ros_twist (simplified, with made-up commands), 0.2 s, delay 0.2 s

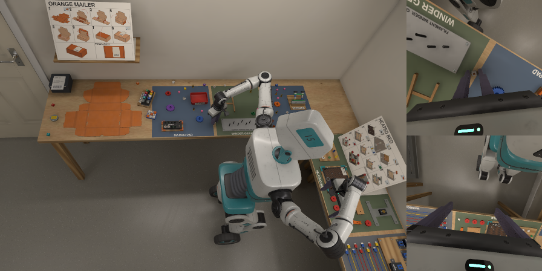R 303 -217 1064, 0 0 -100, 0 100 0, 128. L -174 446 815, 0 0 -100, -80 -60 0, 25. Base. Camera -496 -582 2394, 13 50 -86, 99 -8 10

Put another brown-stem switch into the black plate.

right_twist: {linear: {x: 0.000, y: 0.000, z: 0.000}, angular: {x: 0.00, y: 0.00, z: 0.00}}
right_gripper: {position: 0.128}
left_twist: {linear: {x: 0.000, y: 0.000, z: 0.013}, angular: {x: 0.00, y: 0.00, z: 0.00}}
left_gripper: {position: 0.000}
cmd_vel: {linear: {x: 0.000, y: 0.000}, angular: {z: 0.00}}
